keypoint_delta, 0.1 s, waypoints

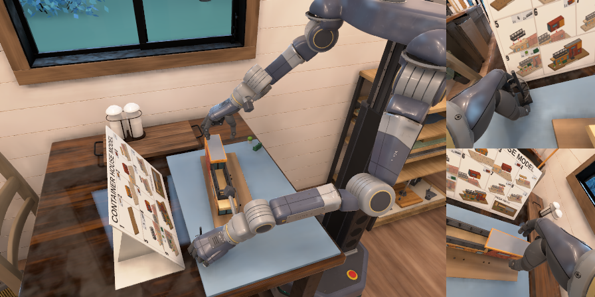R -5 574 830, 0 100 3, -100 0 5, 68, tips 15 5 125, 24 88 126, 6 88 125, -10 40 66, -21 39 60. L -54 758 506, -21 92 33, 88 4 47, 25, tips 15 -19 124, 15 -74 126, 6 -43 75, -10 -40 66, -21 -39 60. Base. Camera 787, 1 61 80, 100 -1 0

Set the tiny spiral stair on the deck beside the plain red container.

R500500500495500500504500499t500500500i500500500m500500500r500500500l500500500 L500502500498499498505499503t500500500i500500500m500500500r500501500l500500500 B500500500
